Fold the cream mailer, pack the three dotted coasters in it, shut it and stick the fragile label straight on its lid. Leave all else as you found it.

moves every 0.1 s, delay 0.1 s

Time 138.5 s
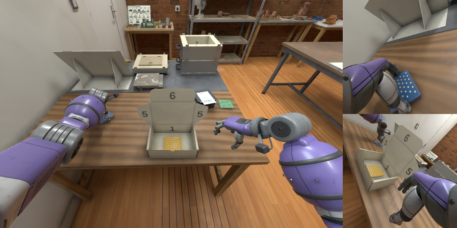C545 R558609326495600507443492582067t515506624i524588626m506588625r490540566e594587238 L405636386500600500577500436081t515501624i524404625m507405625r490460566e431570297 E514545

Lt500483502i499505502m500506500r500500497
Lt501477501i499510502m500511500
Lt501480500r500500497
L500490500t501480500i499511501m500513500r500500497
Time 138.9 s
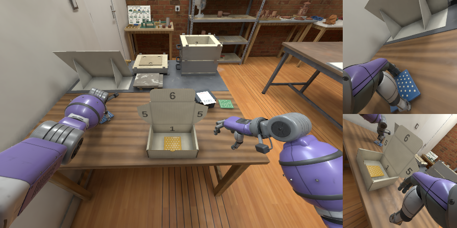C545 R558609326495600507443492582067t515506624i524588626m506588625r490540566e594587238 L405636386500600500577500436079t515498625i524404626m506404625r490460563e431570297 E514545

L500471500
L501453499501501500500r500500497
L503444497t500479500i500510501r500499497
L510451488500505500500e477502486
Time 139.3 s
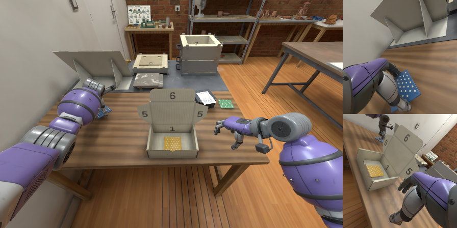C545 R558609326495600507443492582067t515506624i524588626m506588625r490540566e594587238 L406619386500600501577501436079t515498625i523405626m506405626r490459559e425571294 E514545

L521468474501510501500m500511499r500499497e472512473
L530485462502514501500
L535493456502517501500
L538497452502518501500r500499499
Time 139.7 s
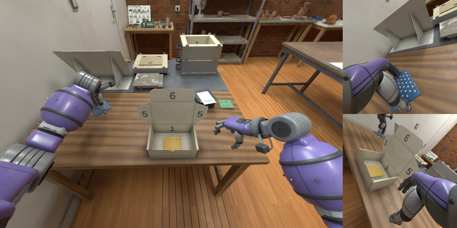C545 R558609326495600507443492582067t515506624i524588626m506588625r490540566e594587238 L417609371498600504563505422079t515498625i524405626m507405625r490458556e413578279 E514545

L540499451503518501500
L539500451503518501500
L540501451502518501500
L540500452502518502500e485500469
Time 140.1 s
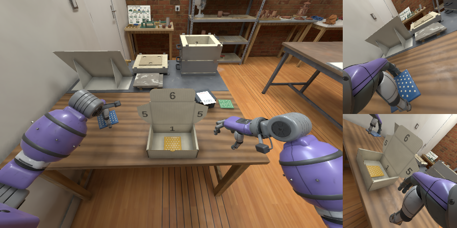C545 R558609326495600507443492582067t515506624i524588626m506588625r490540566e594587238 L434609350497599510540510409079t515498625i524405626m507405625r490457556e405582262 E514545

L542500454502518502500e488499474
L546500459501517501500
L552500476499513500500
L559499490497510499500
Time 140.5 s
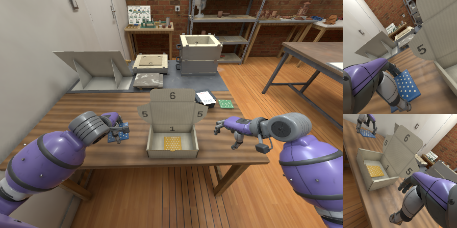C545 R558609327495600507443492582067t515506624i524588626m506588625r490540566e594587238 L454609334497599512517513402079t515498625i524405626m507405625r490457556e405585256 E514545

L561499501495507499500
L561499505495506499500
L562499506496506499500
L562500505496506499500e550508530
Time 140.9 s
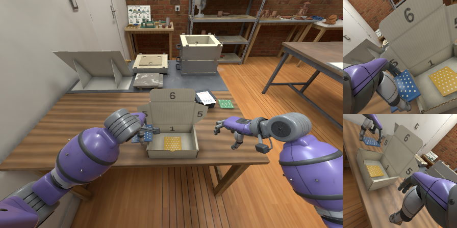C545 R558609326495600507443492582067t515506624i524588626m506588625r490540566e594587238 L481609335499600506507506400079t515498625i524405626m507405625r490457556e426592269 E514545

L559502505496505499500e548503526
L554509505496505499500
L538524505497504500500
L520539504
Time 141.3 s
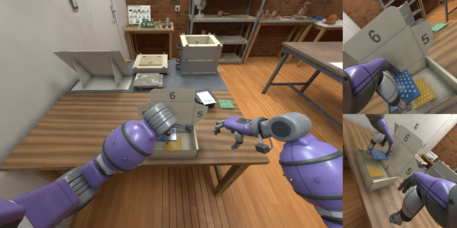C545 R558609326495600507443492582067t515506624i524588626m506588625r490540566e594587238 L503614337499600500500500400079t515498625i524405626m507405625r490457556e443594276 E514545

L507545503
L501542502500500499500
L498530501
L498519500
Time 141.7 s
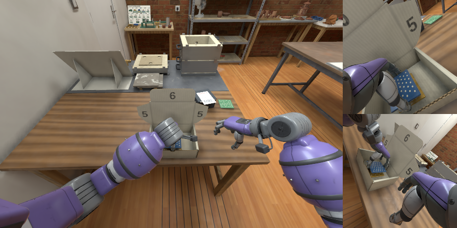C545 R558609326495600507443492582067t515506624i524588626m506588625r490540566e594587238 L505630338499600499500499400079t515498625i524405626m507405625r490457556e444597271 E514545

L499508500
hold
hold
R523500502499510500500t500496500i500504500m500504500 Lt500486501i499506501m500508500
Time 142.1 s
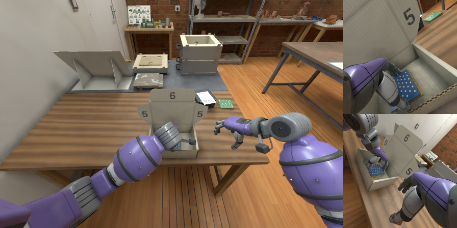C545 R558609326495600507443492582067t515506624i524588626m506588625r490540566e594587238 L505632338500600500500500400079t515498625i524405626m507405625r490457556e444597271 E514545

R547499503498521500500t500490500i500510500m500510500 Lt500497500i500501500m500502500
R556499503498524500500t500486499i500511500m500514500 Lt500501500i500499500m500499500
R556499504498525500500t500488499i500511499m500512500 L500495500t500501500i500498500m500498500e497498503
R554499504498525500500 L500475500t500501500e498495509
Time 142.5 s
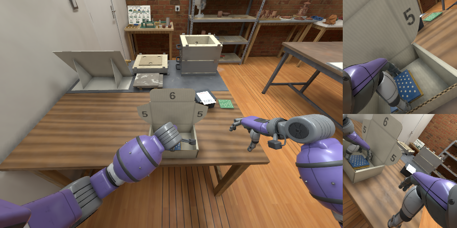C545 R580609328497600505473494596093t515493624i524600625m506601625r490540566e598585234 L505632338500600500500500400083t515501625i524403626m507403625r490457556e443597271 E514545

R556499504498525499500m500502500 L498454500m500499500e500492514
R556499504498525499500i500501500 L490448498502502500500t500502500m500498500r500501503e492491513
R555499504499525499500 L478453496504504499500t500503500r500502506
R554498504499524499500 L462469493506506498500t500504500i500499500r500502508
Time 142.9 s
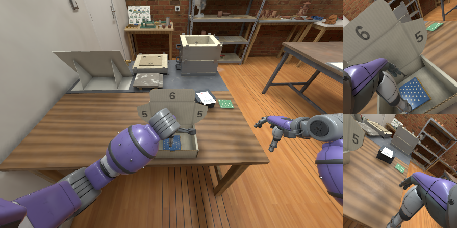C545 R604608329498600503511497599096t515490623i524603625m506603625r490540566e601583233 L500612337501600503497503400086t515503625i524402626m507401625r490459559e439593276 E514545

R556498504498525499500 L449482490509508498500i500499499
R556498504498525499500 L443492488510510498500r500500504
R550499504498522499500 L444494488510510498500
R532499502499514499500 L444495489510509498500i500499500
